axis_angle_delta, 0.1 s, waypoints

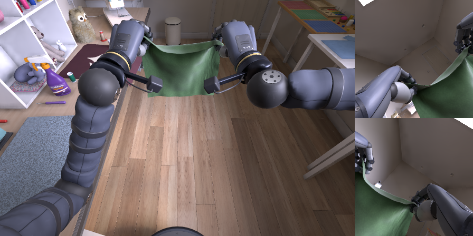R 584 -109 1143, 83 18 -53, 52 11 85, 0, tips 17 47 121, 21 59 126, 4 52 123, -13 51 122, -27 53 109. L 588 82 1143, 83 -20 -53, -51 13 -85, 0, tips 15 -49 120, 20 -57 125, 4 -55 124, -13 -52 122, -27 -53 110. Base. Head 0 50. Camera 124 0 1367, 64 0 -77, 0 -100 0

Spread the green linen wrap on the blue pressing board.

right position: 0.3 0.0 -0.1; rotation: -0.09 0.98 -0.19 0.1; thumb: 0.1 1.6 -0.8; index: -0.1 -1.8 -0.7; middle: 0.0 -0.2 -0.1; ring: 0.0 0.0 0.0; little: 0.0 0.0 0.0
left position: 0.3 0.0 -0.1; rotation: -0.12 -0.98 -0.16 0.2; thumb: 0.4 -1.5 -0.8; index: 0.0 1.3 -0.6; middle: 0.1 0.6 -0.3; little: 0.0 0.0 0.0
base: 3.7 0.0 0.0
head: 0.0 -0.1
